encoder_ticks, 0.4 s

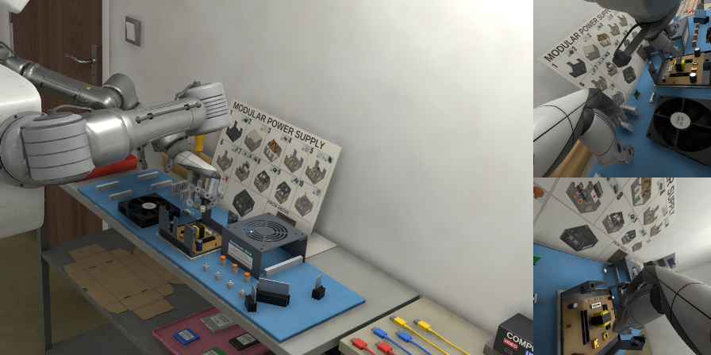R joints 92 8 -98 59 -106 105 -71, 602 2 95, -25 -32 -91, 66 -75 8, 0, tips 18 40 123, 20 61 124, 7 48 68, -11 47 61. L joints 51 69 -64 115 61 -44 24, 635 258 109, 0 0 -100, -78 63 0, 44, tips 14 -21 134, 25 -81 136, 7 -81 136, -11 -43 71. Torso joints 785. Base. Camera -435 -1270 922, 64 65 -41, 74 -67 9
3097,2144,932,2720,839,3245,1238,0,18,40,123,20,61,124,7,48,68,-11,47,61,2628,2837,1316,3352,2747,1546,2323,44,14,-21,134,25,-81,136,7,-81,136,-11,-43,71,785,0,0,2048

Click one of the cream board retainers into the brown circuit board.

3126,2211,877,2779,810,3224,1056,0,24,55,116,22,47,116,7,48,68,-11,47,61,2628,2838,1316,3352,2747,1546,2323,44,14,-20,134,25,-82,135,7,-81,136,-11,-43,71,785,0,0,2048
